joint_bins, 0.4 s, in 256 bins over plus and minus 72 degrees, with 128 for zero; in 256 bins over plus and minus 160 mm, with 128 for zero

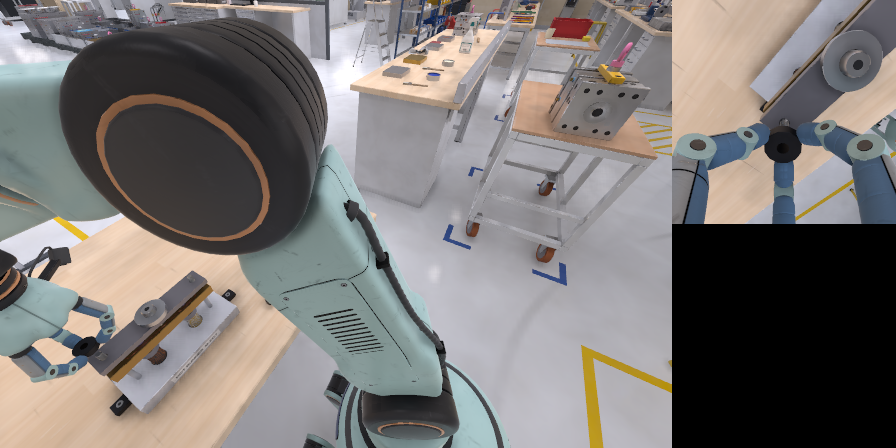R joints -20 9 94 -4 67 -165, 429 153 1050, 0 0 -100, -99 -10 0, 26, tips 0 -22 146, 19 10 146, -18 10 146. Torso joints 216. Base. Head -66 45. Camera 8 135 1467, 29 -65 -70, -92 -40 0

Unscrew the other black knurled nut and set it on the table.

132 141 104 129 138 165 20 128 131 127 124 126 126 131 126 126 128 128 128 128 128 128
